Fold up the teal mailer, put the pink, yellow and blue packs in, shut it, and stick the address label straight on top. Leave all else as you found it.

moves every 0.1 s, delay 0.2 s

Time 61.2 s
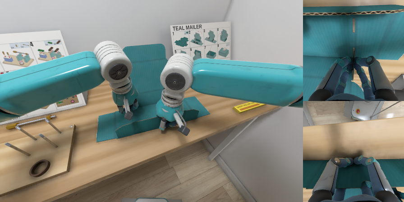C543 R517585309498600506413495549002t500490620i511500621m500505625r495500625e583522276 L481579324500596529452525416002t500509621i506500623m500494622r492500622e421530269 E501543

hold
hold
L500505501
L500508501
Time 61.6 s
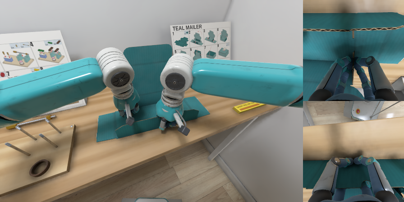C543 R517585309498600506413495549002t500490620i511500621m500505625r495500625e583522276 L481580322499596530452526416002t500509622i506500623m500494622r492500622e421530268 E501543

L499510501
L499509502
L499508503
L499510503i482499488r513499493
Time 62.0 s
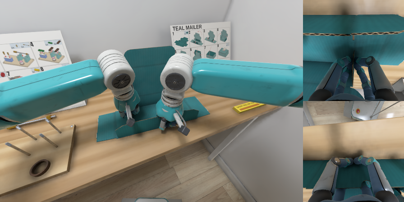C543 R517585309498600507413495549002t500490620i511500621m500505625r495500625e583522276 L481581322499596530452526416002t500509621i506500623m500494622r492500622e421531268 E501543

L499511502
Lt500494496i484500490m500515491r515500492
L499511502
hold
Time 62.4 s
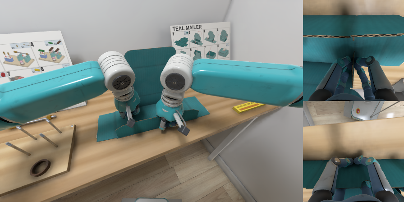C543 R517585309498600507413495549002t500490620i511500621m500505625r495500625e583522276 L482582322499595530452526416001t500509621i506500623m500494622r491500622e421531268 E501543

hold
R501513498t500504498i492500496m500484491r516500491
R501509498t500501499i497500498m500494497r506500497 L499511502
R502506498t500499500i501500500m500501500r499500500
R502503498t500498500i503500500m500502499r498500499 L499511502
R502500499t500497500i504500500m500503499r497500499
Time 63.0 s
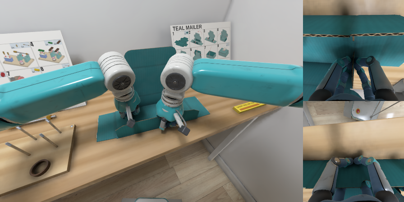C543 R517584309498600506413495549003t500490621i511500621m500506625r494500625e584522276 L482582322499596530452526416001t500508620i506500623m500494622r491500622e422531268 E501543

R502497500t500496500i505500500m500504499r496500499
R501496501t500485501i514500501m500517498r480500498
R500497502t500477502i521500502m500524499r472500498
R500498502t500474502i526500502m500528499r471500499
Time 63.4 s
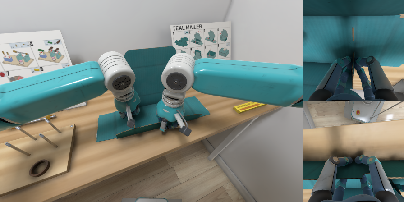C543 R518584308499600505413496549012t500485621i515500621m500510624r490500624e584522276 L482582322499596529452526416001t500508620i506500623m500494622r491500622e422531267 E501543

R500497501t500485501i517500501m500520500r482500500
R500493501t500495500i508500500
R500487502
R499479501
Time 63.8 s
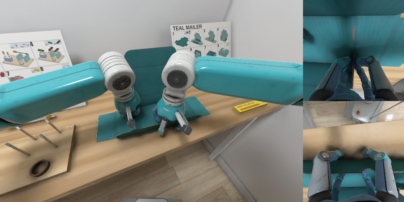C543 R518582308499600505413496549065t500459623i539500623m500537623r462500623e584521276 L482582322499596529452526416001t500508620i506500623m500494622r491500622e422531267 E501543

R498472500
R501470501500499500500
R507473502500498501500
R521484506501495503500
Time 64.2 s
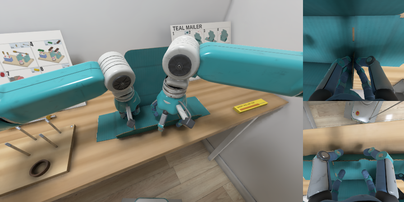C543 R517572308498600505413496549067t500460623i540500623m500540623r460500623e586518279 L482582322499596529452526416001t500508620i506500623m500494622r492500622e422531267 E501543

R536496511502492505500
R543502512503491506500
R543502512503490507500
R542502512503490506500
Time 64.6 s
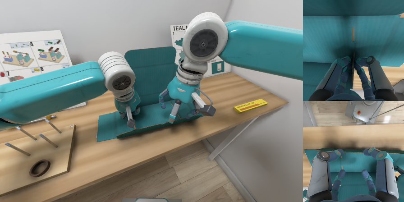C543 R529567311492599507409490540067t500460623i540500623m500540623r460500623e601515276 L482582322499596529452526416001t500508620i506500623m500494622r491500622e422531267 E501543

R542503512503491506500
R534502510502493505500
R525501508501495503500
R512501505501497502500
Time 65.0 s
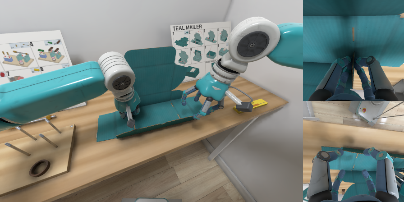C543 R547568315482598510406480527067t500460623i540500623m500540623r460500623e617511268 L482582322499596529452526416001t500508620i506500623m500494622r491500622e422531267 E501543

hold
R500500501
hold
hold
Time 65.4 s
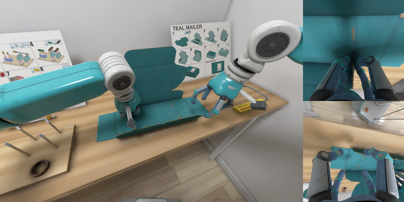C543 R551568316478597510405477523067t500460623i540500623m500540623r460500623e619510267 L482582322499596529452526416001t500508620i506500623m500494622r492500622e422531267 E501543

hold
R500500502
R500501503
R500501503
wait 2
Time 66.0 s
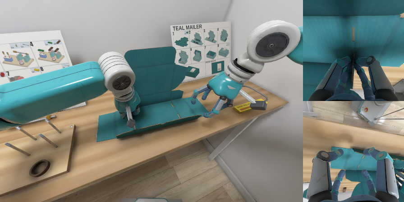C543 R551568317479597510405477523067t500460623i540500623m500540623r460500623e619511267 L482582322499596529452526416001t500508620i506500623m500494622r491500622e422531267 E501543

R500507502
R500515503
R499524503
R498529504501500500500
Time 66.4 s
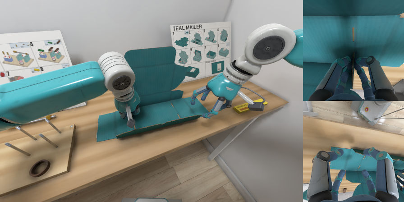C543 R551572317479597510405477523067t500460623i540500623m500540623r460500623e618512267 L482582322499596529452526416001t500508620i506500623m500494622r491500622e422531267 E501543

R496525510
R493517515
R489507519501498499500
R487499519501496499500
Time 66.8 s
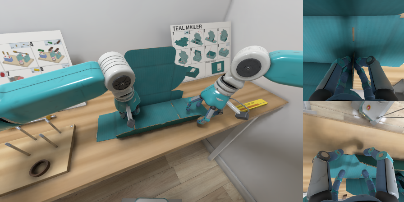C543 R549582321478597511405476522067t500460623i540500623m500540623r460500623e613516267 L482582322499596529452526416001t500508620i506500623m500494622r491500622e422531267 E501543

R486495517502492499500
R484494513502489499500 L498511501
R481494510503487499500
R480496507504485498500
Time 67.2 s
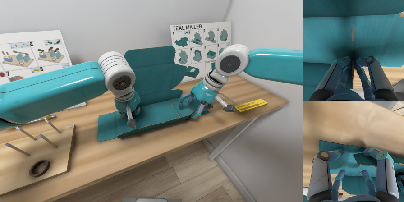C543 R543581328479597511403478511067t500460623i540500623m500540623r460500623e606515273 L482582322499596530452526416001t500508620i506500623m500494622r491500622e422531267 E501543

R480497503504484498500 L498511501498500501500
R482497500503484498500
R482498498503486498500i500500501
R482499496503489499500
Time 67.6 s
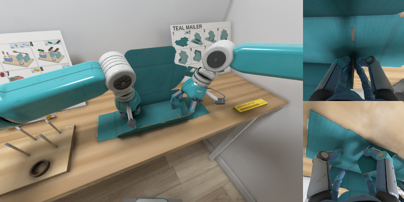C543 R535579329479597511403481486067t500460623i540500623m500540623r460500623e600513277 L482582322499596529452525416001t500508620i506500623m500494622r491500622e422531268 E501543

R483499495502492499500
R489500496501494499500
R510502503
R533503512500499501500i501500500
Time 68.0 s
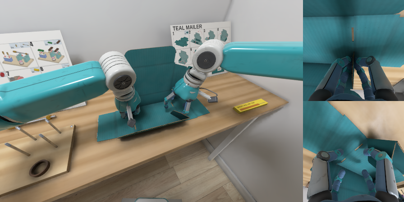C543 R528579327479597512405483472067t500460623i540500624m500540623r460500623e596513279 L482582322499596529452525416001t500508620i506500623m500494622r491500622e422531268 E501543

R543504520500500505500
R540503525500500508500
R524502530500500508500
R508501531500500506500
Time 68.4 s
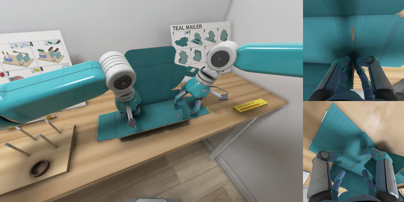C543 R543580334473596511407477471067t500460623i540500624m500540623r460500623e605512276 L482582322499596529452525416001t500508620i506500623m500494622r491500622e422531268 E501543

R491500519
R482499502
R484498486500500495500
R490498477500500490500
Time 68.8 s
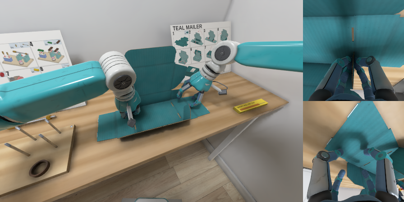C543 R541581341467594511409472471067t500460623i540500624m500540623r460500623e599512279 L482582322499596529452525416001t500508620i506500623m500494622r491500622e422531268 E501543

R490499476500501492500
R487499479500501495500
R484499484
R481499490
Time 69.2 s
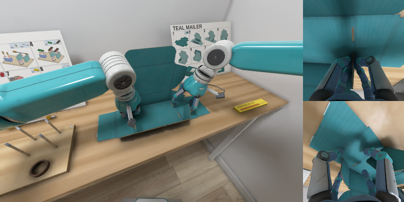C543 R537580333478597512406482472067t500460623i540500624m500540623r459500623e600512278 L482582322499596529452525416001t500508620i506500623m500494622r491500622e422531268 E501543

R480499493r501500500
R482498495i500500499
R489490496499498501500e499495504
R501481499
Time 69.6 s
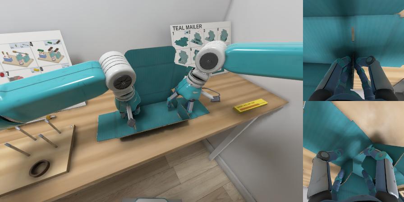C543 R531580328480597512405484473067t500460623i540500623m500540623r460500623e597513279 L481583322498596529452524416001t500508620i506500623m500494622r491500623e422531267 E501543

R509473501499498501500 L501508499
R515470503497498502500 L501509499
R527477506493498504500 L500510499
R538487509489498506500 L500511499
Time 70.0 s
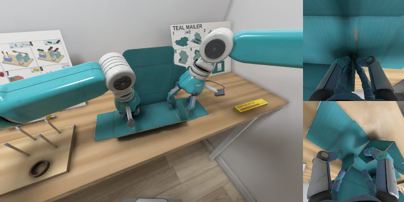C543 R534570328478597510406481471067t500460623i540500623m500540623r460500623e602508280 L481583322498596529452525416000t500507620i506500623m500494622r490500623e422531267 E501543

R541497510488499507500
R536504509489499506500
R524514506493499504500
R514522503
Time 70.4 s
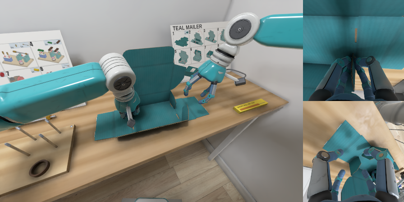C543 R549567331469595493409468474067t500460623i540500623m500540623r460500623e609505278 L481583323498596529452525416000t500507620i506500623m500494622r490500623e422531267 E501543

R508525502499500500500
R505524502
R502515502
hold
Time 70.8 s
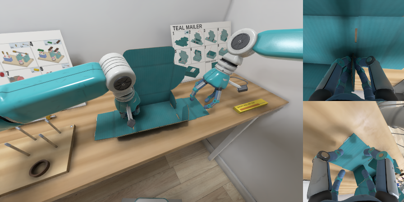C543 R554577332467594490410466474067t500460623i540500623m500540623r460500623e607509277 L481583323499596529452525416000t500507620i506500623m500494622r490500623e422531267 E501543

hold
hold
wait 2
R500498500
hold
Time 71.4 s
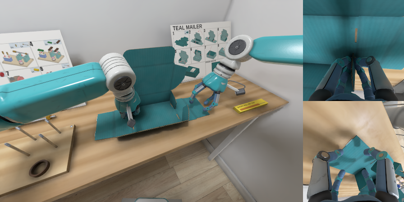C543 R554579332467594490410466474067t500460623i540500623m500540623r460500623e606509277 L482583323499596529452525416000t500507620i506500623m500494622r490500623e422531267 E501543

hold
L499511498
hold
R499500500t500495500i504500500m500504500r495500500
R496501499500501500500t500490500i510500500m500510500r490500500
R493502497500502500500
